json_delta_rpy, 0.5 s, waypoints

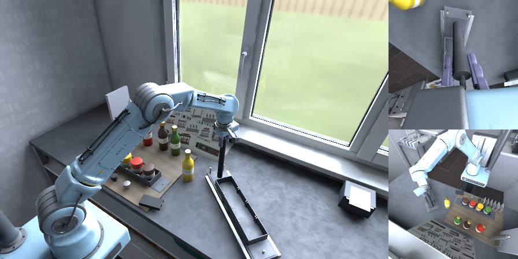R 643 -231 250, 0 0 -100, 95 -33 0, 25. Base. Camera -82 -539 886, 69 43 -58, 54 -84 1

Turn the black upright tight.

{"arm": {"position": {"x": 9.2, "y": 8.2, "z": -0.6}, "rotation": {"roll": -0.2, "pitch": 0.0, "yaw": -62.9}, "grip": 0.00}, "base": {"forward": 0.0, "left": 0.1, "turn_left": 0.0}}
